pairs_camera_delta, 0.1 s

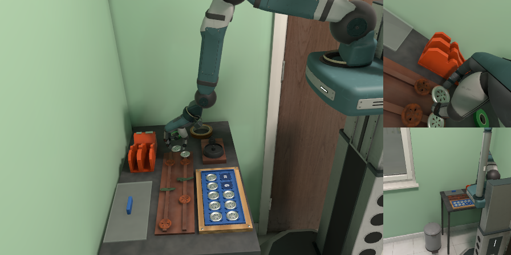R -59 73 1171, 3 86 50, -97 -9 22, 20, tips 15 21 124, 15 69 126, 6 44 67. Base. Camera 1550, -6 -86 -51

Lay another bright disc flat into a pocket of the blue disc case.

position x=+31 y=+3 z=-35 rotation rx=-0.4 ry=-1.9 rz=-1.6 grip=-15 thumb thumb_x=+0 thumb_y=+6 thumb_z=-1 index index_x=+1 index_y=-5 index_z=-1 middle middle_x=+0 middle_y=+0 middle_z=+0 | base forward=+0 left=+0 turn_left=+0.0
